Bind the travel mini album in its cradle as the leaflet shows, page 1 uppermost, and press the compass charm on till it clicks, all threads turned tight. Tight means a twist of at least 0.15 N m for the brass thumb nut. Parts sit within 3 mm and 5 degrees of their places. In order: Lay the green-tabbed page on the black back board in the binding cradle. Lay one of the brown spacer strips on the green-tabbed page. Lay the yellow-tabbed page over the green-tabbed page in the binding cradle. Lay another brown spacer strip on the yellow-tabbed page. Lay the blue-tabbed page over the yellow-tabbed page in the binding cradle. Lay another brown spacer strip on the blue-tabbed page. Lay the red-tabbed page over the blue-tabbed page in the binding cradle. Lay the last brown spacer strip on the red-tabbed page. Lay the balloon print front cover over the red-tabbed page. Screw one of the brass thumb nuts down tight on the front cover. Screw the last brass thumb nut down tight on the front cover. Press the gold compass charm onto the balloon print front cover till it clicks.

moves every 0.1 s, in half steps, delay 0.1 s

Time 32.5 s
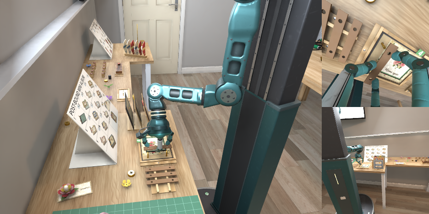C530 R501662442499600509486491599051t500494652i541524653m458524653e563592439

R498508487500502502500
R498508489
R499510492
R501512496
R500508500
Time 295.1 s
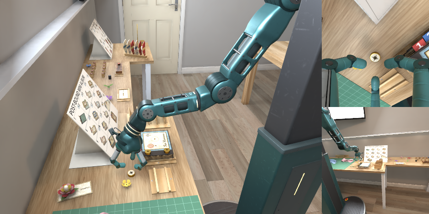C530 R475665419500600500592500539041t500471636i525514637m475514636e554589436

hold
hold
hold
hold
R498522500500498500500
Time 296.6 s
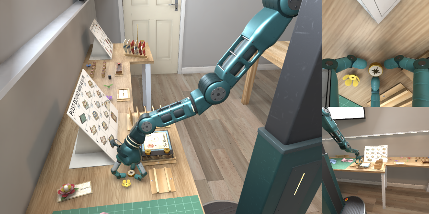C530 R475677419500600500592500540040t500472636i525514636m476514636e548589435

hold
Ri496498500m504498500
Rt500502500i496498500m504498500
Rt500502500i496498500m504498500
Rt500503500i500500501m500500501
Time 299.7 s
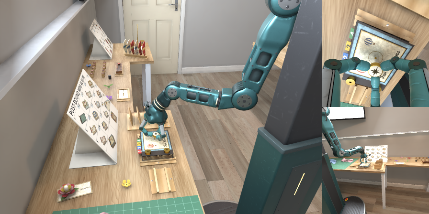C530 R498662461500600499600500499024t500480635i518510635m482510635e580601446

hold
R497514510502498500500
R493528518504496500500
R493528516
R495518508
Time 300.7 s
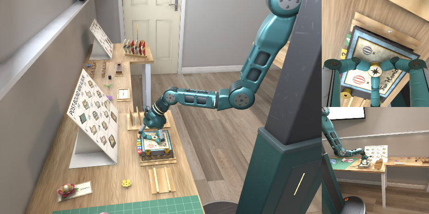C530 R497669464500600501600500500024t500480635i518510635m482510634e578600446

Ri487492492m512492493
R500500500500500500500i487491491m513492492
R500492500i487491491m513492492
R500492500i487491491m512492492
Ri488492491m512492492
hold
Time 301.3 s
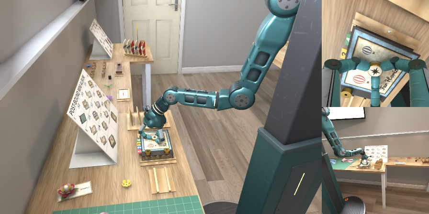C530 R497668464500600501600500501024t500479635i518510635m482510635e578601446

R500496500i488492492m511493493
Rt500507496i489492492m511493493
Rt500505497i491494494m508494495
R500500502t500502499i497498498m503498498
R500502500t500499500i501500500m500500499
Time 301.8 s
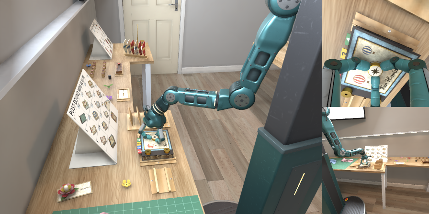C530 R497668464500600501600500501025t500479635i518510635m482510635e578600446

R500502500t500499500m499500500
Rt500498500i501501500m499501500
Rt500498500i501501500m498501500
Rt500494500i505503500m495503500
R500496500t500490502i509505502m491505502
R504484498
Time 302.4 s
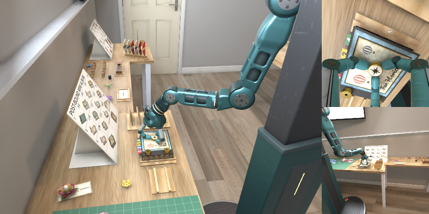C530 R497668464499600501600501500032t500475636i521512636m479512636e578600446

R525454494
R547424489
R559408488
R557412488
R535446492
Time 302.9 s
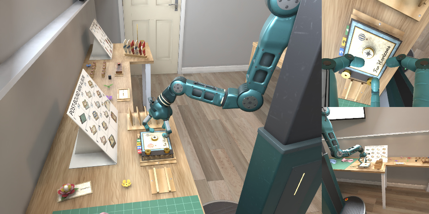C530 R505654462499600502600501501050t500467638i529516638m471517638e587602444

R512482499
hold
hold
hold
hold
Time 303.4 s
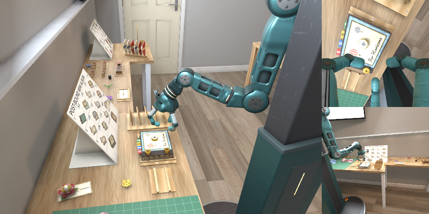C530 R509647461499600501600501500050t500467638i529517638m471517638e590602443

hold
hold
hold
hold
hold
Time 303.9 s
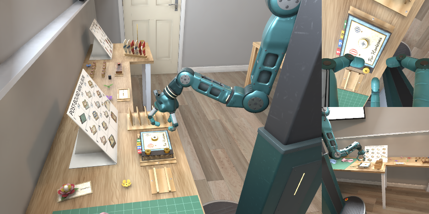C530 R509647461500600501600500500050t500467638i529517638m471517638e590602443

hold
hold
hold
hold
hold
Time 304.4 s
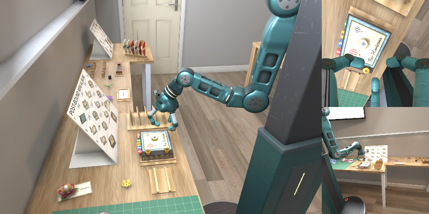C530 R509647461500600501600500500050t500467638i529517638m471517638e590602443

hold
hold
hold
hold
hold
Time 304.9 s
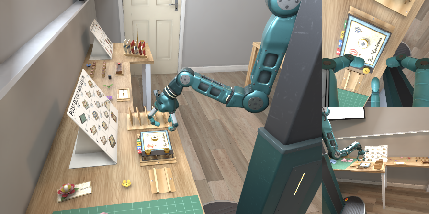C530 R509647461500600501600500500050t500467638i529517638m471517638e590602443

done
